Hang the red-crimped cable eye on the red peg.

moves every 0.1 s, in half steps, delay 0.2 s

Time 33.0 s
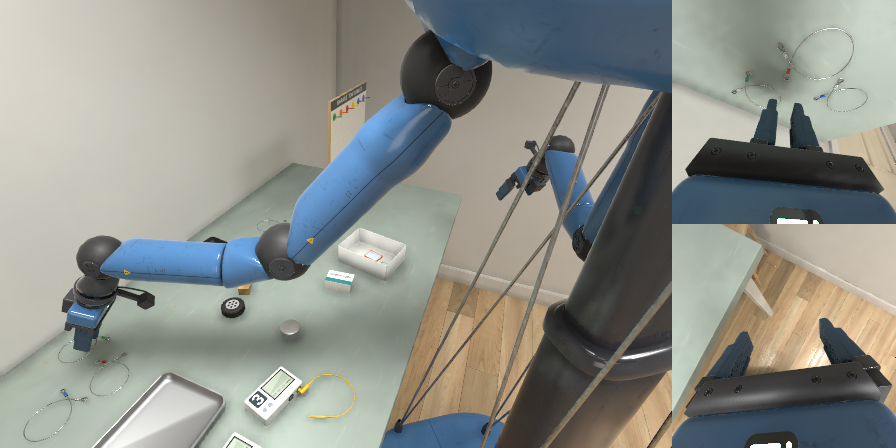C532 R645644519491585552597495525094e643617413 L377657378458591498506500400022e481599378

hold
hold
L500500498
R502502498
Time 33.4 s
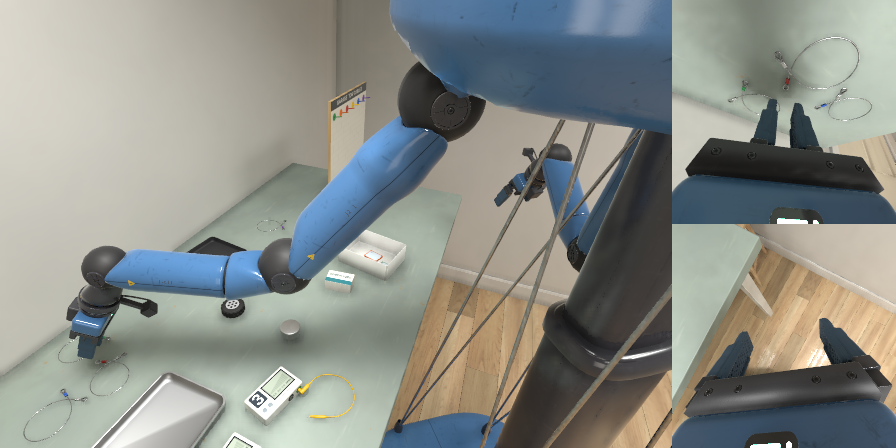C532 R645647519491585552597495525094e643623413 L377660378458591498506500400022e482604378

hold
L498502502
L494510502
L490520501500502500500
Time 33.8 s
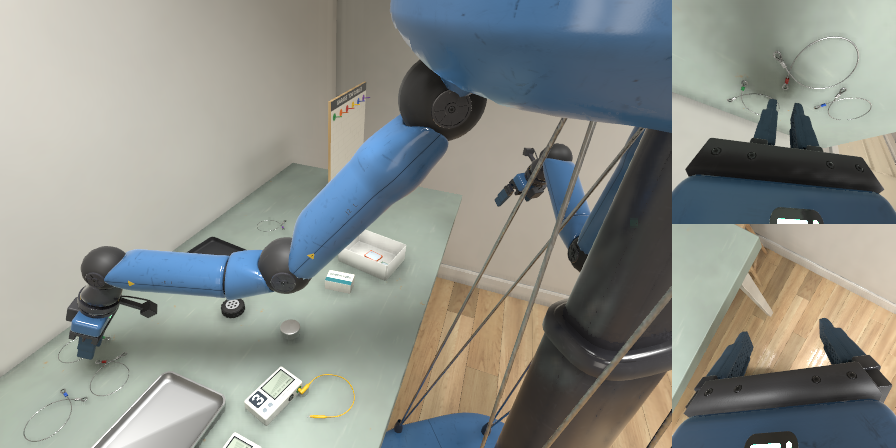C532 R646647519491585552597495525094e643622413 L377660378458591498506500400022e481603378

L492528499
L494530500
L496526500
L500520500
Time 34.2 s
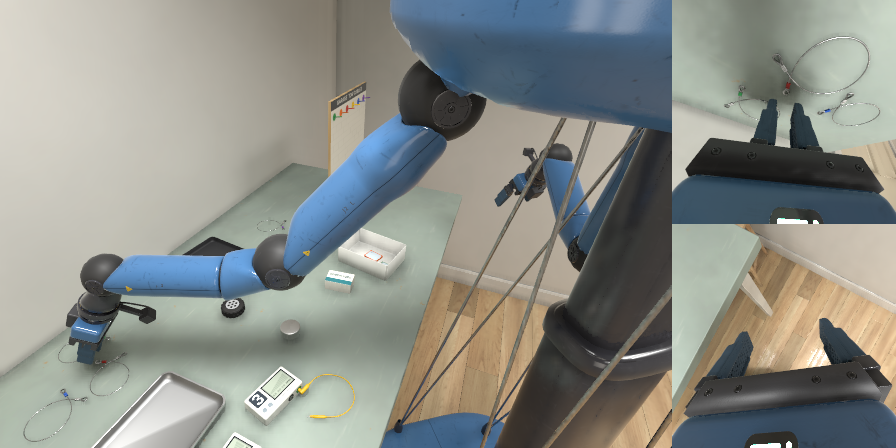C532 R646647519491585552597495525094e643622413 L375666378458591498505500400022e479601378

L502514500
L500508500
hold
hold
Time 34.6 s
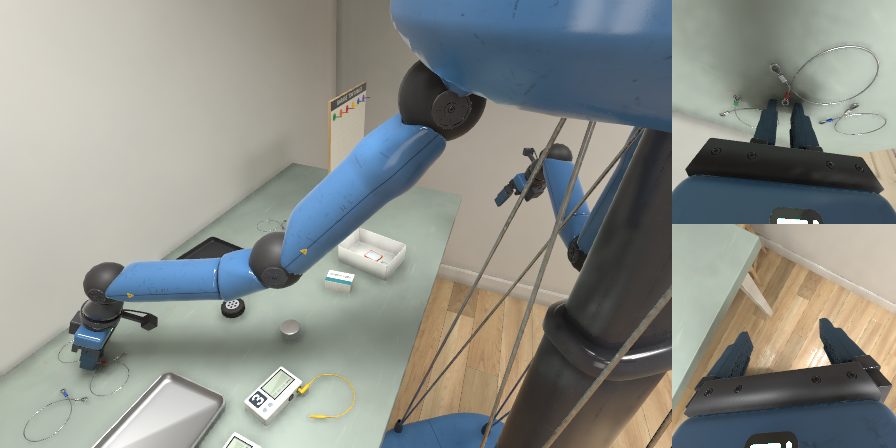C532 R646647519491585552597495525094e643622413 L375669378458591498505500400022e478601378

hold
hold
L498500500
hold
L496502500500500500478
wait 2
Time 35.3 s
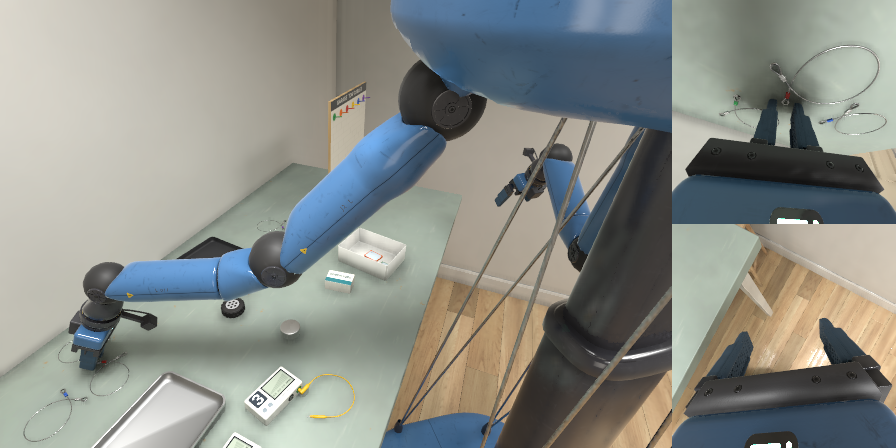C532 R646647519491585552597495525094e643622413 L375669378458591498505500400022e478601378

hold
hold
hold
hold
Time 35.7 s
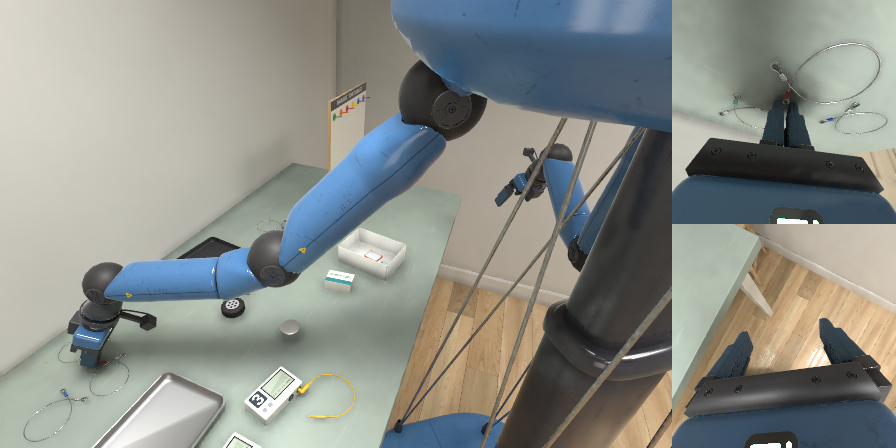C532 R646647519491585552597495525094e643622413 L374669378458591498505500400008e477600378

hold
L500486502500500502500
L498466506500498506500
L493438510499496510500
L497420516497496512500
L500406524497494514500
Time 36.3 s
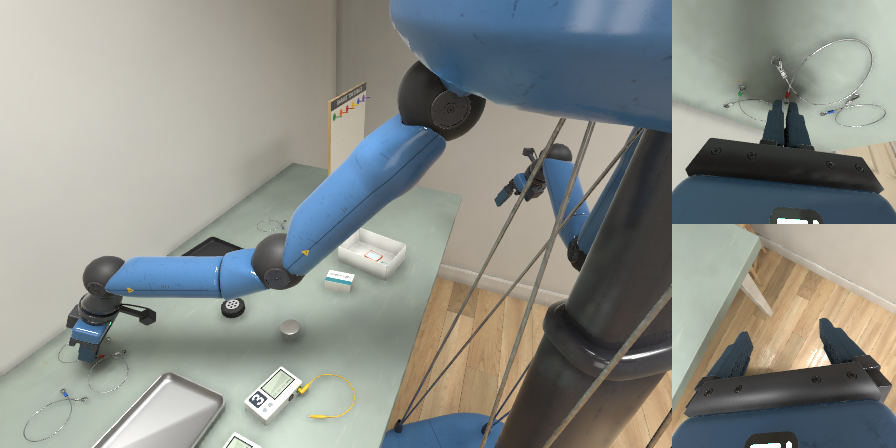C532 R645647519491585552597495525094e643622413 L374662379454589497506500400008e480603379

L504402530497494516500
L510402537497496516500
L515406543497496516500
L521410550497496516500
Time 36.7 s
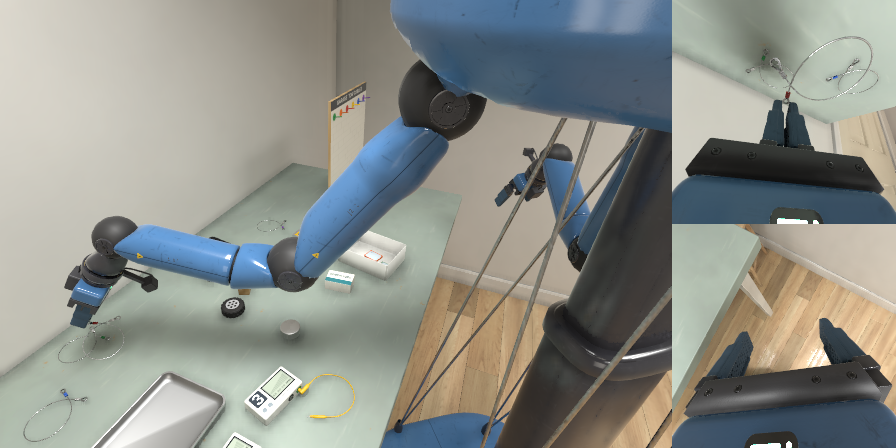C532 R646647519491585552597495525094e643622413 L374643384445584494510499400008e484606381

L526414554497498516500
L532418558497498514500
L538424561497496514500
L544430565499496514500
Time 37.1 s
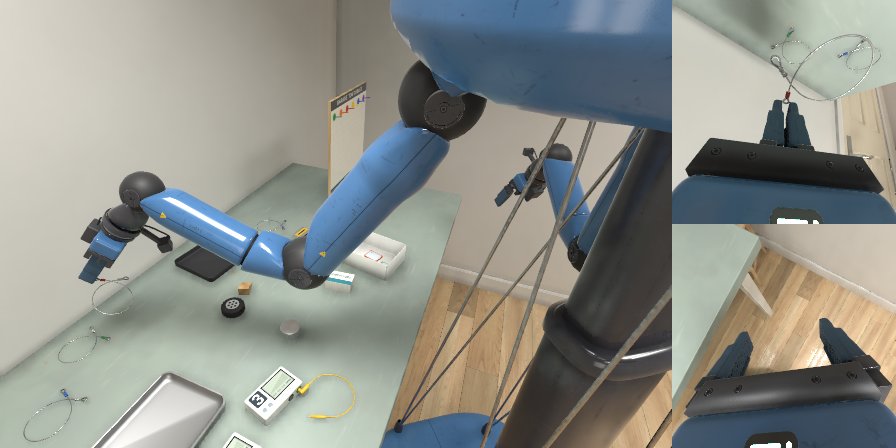C532 R646647519491585552597495525094e643622413 L380623396436576491512498401008e489609386

L548436567499498514500
L551442570499500514500
L555448572501500514500
L559454572501500512500
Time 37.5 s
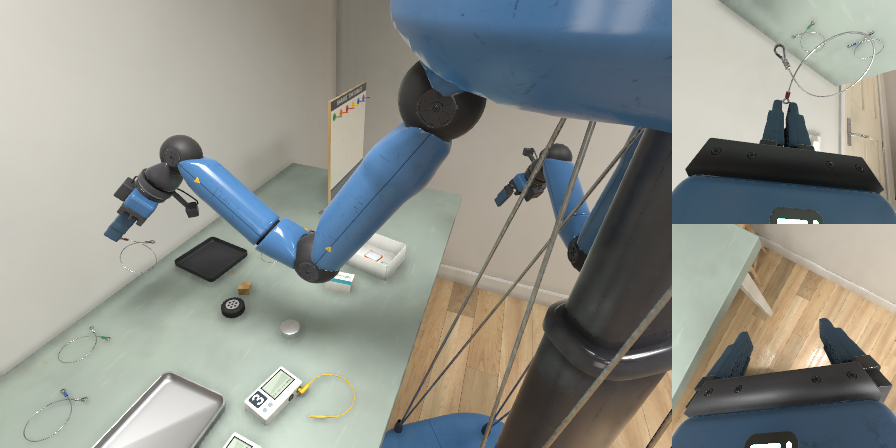C532 R646647519491585552597495525094e643622413 L391606412427568489514499401008e496611394

L561458572501500512500
L563462572503500510500
L567466573503502510500
L569470571503502510500
